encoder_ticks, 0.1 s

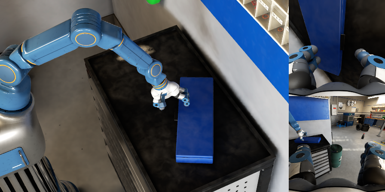R joints 19 14 -2 146 93 65 -76, 377 -83 1362, 49 87 -9, 87 -50 -4, 115, tips 0 -72 116, 15 70 117, -15 70 117. L joints 49 37 -27 97 48 13 -47, 234 687 1096, 16 32 -93, -40 -84 -36, 80, tips 0 52 116, 15 -51 117, -15 -51 117. Torso joints 441. Camera 1318 211 2557, -61 20 -76, 40 91 -8
2260,2204,2029,3705,3105,2791,1184,115,0,-72,116,15,70,117,-15,70,117,2609,2469,1737,3150,2595,2196,1512,80,0,52,116,15,-51,117,-15,-51,117,441

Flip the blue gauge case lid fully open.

2259,2204,2030,3705,3106,2790,1183,115,0,-72,116,15,70,117,-15,70,117,2618,2480,1747,3141,2600,2186,1507,80,0,52,116,15,-50,117,-15,-50,117,441
